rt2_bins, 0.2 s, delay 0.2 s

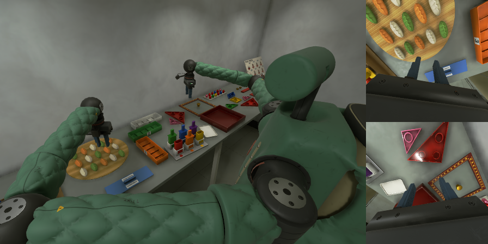R 662 -538 1001, 0 0 -100, 68 -73 0, 60. L 825 126 953, -1 0 -100, -87 -49 1, 32. Base. Camera 180 552 1515, 36 -76 -54, -90 -44 2

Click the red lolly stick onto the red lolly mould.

0 128 128 128 128 128 128 117 156 163 125 127 127 159 180 128 128 128
